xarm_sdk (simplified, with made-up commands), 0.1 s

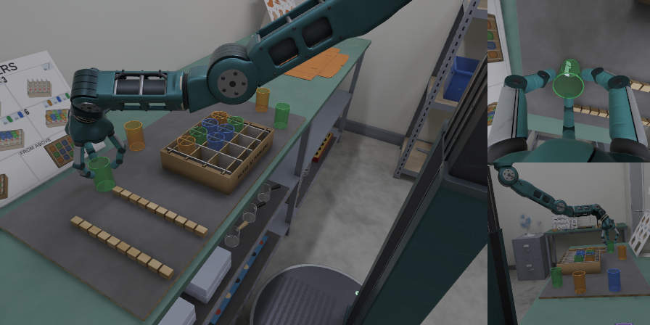R 632 238 82, 7 -3 -100, -95 32 -7, 48, tips 0 -33 153, 28 16 153, -28 16 153. Base. Camera 57 622 569, 34 -72 -61, -88 -47 5
arm.set_servo_cartesian([631.9, 238.5, 82.1, -175.8, -0.2, -108.4])
arm.set_gripper_position(277)
arm.move_thumb(0.0, -32.6, 152.7)
arm.move_index(27.6, 16.0, 152.7)
arm.move_middle(-28.3, 16.4, 152.5)
base.move(0.0, 0.0, 0.0)

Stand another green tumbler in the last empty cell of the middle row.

arm.set_servo_cartesian([632.0, 238.5, 82.7, -175.8, -0.1, -108.4])
arm.set_gripper_position(182)
arm.move_thumb(0.0, -29.3, 152.3)
arm.move_index(24.2, 14.3, 152.3)
arm.move_middle(-25.3, 14.9, 152.2)
